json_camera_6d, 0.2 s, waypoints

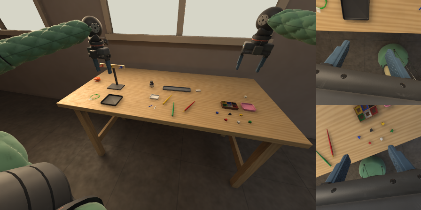R 469 -193 638, 0 80 60, 91 25 -33, 81. L -309 -199 697, 0 80 60, 91 25 -33, 76. Camera 542, 0 -80 -61
{"right": {"position": [0.469, -0.193, 0.638], "rotation": [0.417, -0.550, 0.723, 0.909, 0.250, -0.334], "gripper": 0.081}, "left": {"position": [-0.309, -0.199, 0.697], "rotation": [0.416, -0.544, 0.728, 0.909, 0.253, -0.330], "gripper": 0.076}}

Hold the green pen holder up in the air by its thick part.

{"right": {"position": [0.457, -0.179, 0.641], "rotation": [0.409, -0.551, 0.727, 0.912, 0.244, -0.329], "gripper": 0.041}, "left": {"position": [-0.277, -0.184, 0.703], "rotation": [0.400, -0.516, 0.757, 0.916, 0.244, -0.317], "gripper": 0.036}}
